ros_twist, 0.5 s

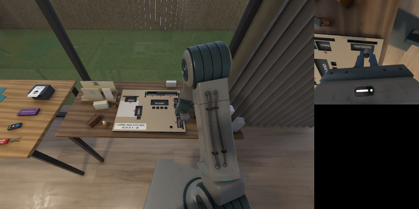R 456 156 71, 0 0 -100, -90 -44 0, 15. Base. Camera -4 173 777, 60 19 -78, 30 -95 0

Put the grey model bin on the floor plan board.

twist: {linear: {x: -0.066, y: 0.083, z: -0.020}, angular: {x: 0.01, y: 0.00, z: -0.29}}
gripper: {position: 0.009}
cmd_vel: {linear: {x: 0.000, y: 0.000}, angular: {z: 0.000}}
